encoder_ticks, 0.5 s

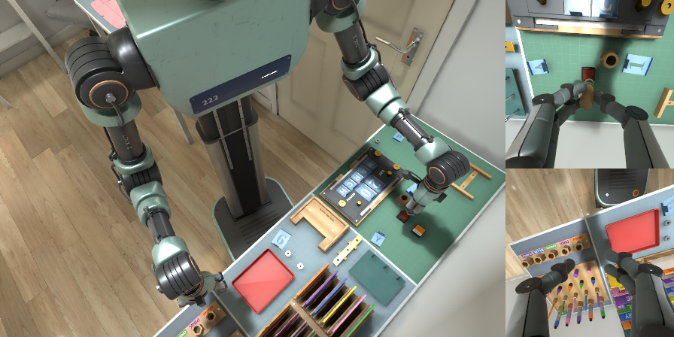R joints -5 11 113 12 -108 -85, 383 -278 200, 0 0 -100, 0 100 0, 43, tips 0 -31 146, 12 30 147, -12 30 147. L joints 2 22 83 22 -86 -77, 426 387 102, 0 0 -100, -27 96 0, 5, tips 0 11 144, 12 -12 146, -12 -9 146. Torso joints 910. Base. Camera 591 -154 1069, -48 15 -87, 45 89 -10
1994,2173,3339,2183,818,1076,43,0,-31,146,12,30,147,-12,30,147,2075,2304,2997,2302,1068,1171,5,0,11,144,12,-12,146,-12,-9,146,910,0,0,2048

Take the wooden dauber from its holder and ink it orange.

1993,2174,3340,2183,818,1076,43,0,-30,145,12,30,147,-12,30,147,2077,2303,2995,2301,1068,1171,0,0,-4,137,12,2,140,-12,2,142,910,0,0,2048
